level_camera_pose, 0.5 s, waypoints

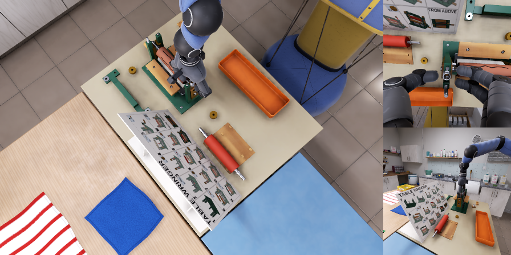R -27 948 401, 0 100 0, -64 0 77, 35, tips 0 -29 159, 15 28 160, -15 28 160. Base. Camera 1107, -3 97 25, 100 3 0
R493737350500600500436500577035t500500500i500500500m500500500 B500500500

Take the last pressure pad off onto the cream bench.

R494741350500600500436500577036
